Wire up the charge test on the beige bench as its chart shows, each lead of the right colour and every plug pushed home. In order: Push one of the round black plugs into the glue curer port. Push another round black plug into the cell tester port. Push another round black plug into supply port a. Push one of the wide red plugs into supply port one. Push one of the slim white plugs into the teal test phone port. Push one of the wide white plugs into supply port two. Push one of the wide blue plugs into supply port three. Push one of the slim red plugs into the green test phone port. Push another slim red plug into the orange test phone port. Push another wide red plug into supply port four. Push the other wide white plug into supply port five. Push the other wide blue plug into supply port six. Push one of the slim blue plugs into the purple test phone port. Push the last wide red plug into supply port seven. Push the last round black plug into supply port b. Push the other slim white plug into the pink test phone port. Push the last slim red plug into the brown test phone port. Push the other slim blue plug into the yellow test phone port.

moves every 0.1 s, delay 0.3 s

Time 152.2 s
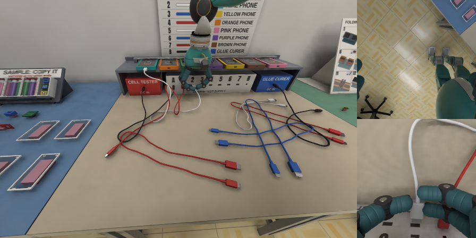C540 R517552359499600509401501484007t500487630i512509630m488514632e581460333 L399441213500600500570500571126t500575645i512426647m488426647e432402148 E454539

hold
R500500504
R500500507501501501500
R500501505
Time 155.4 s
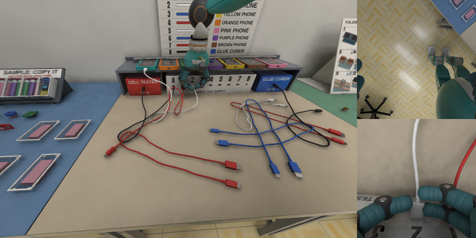C540 R517554366499600510401501485008t500487629i512510630m488514631e579463334 L399441213500600500570500571126t500575645i512426647m488426647e432402148 E454539

R501468480500499500500t500497500m500504500
R499466475500496499500m500503500
R496469471499491499500
R491476467498483499500
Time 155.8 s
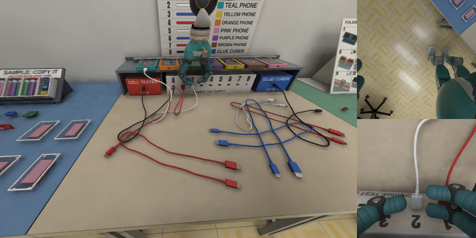C540 R517545362499600510401501485022t500480629i512519630m488519630e582459333 L399441213500600500570500571126t500575645i512426647m488426647e432402148 E454539

R488484463498475499500
R484493460497470499500e493496502
R482501458497468499500e486501505
R480511455497465499500e480508507
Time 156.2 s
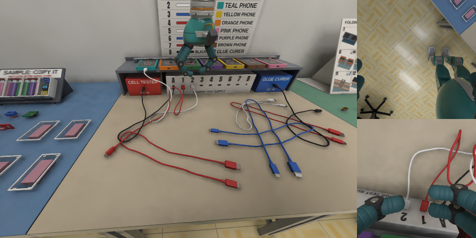C539 R514533349498600508406501466025t500478629i512521630m488520630e586453331 L399441213500600500570500571126t500575645i512426647m488426647e432402149 E454539

R480520453497463498500e474514509
R480523454498464498500
R482526456498467498500
R484522463499472498500
